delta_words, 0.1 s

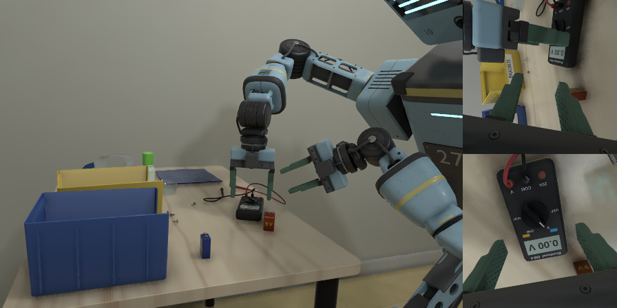R 63 267 902, 0 100 -1, 99 0 -13, 83. L 149 206 828, -81 47 35, 43 88 -19, 40. Camera 1047, 1 18 98, 100 -4 0

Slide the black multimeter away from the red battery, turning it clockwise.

R right 1 down 16 tipaway 0 L right 0
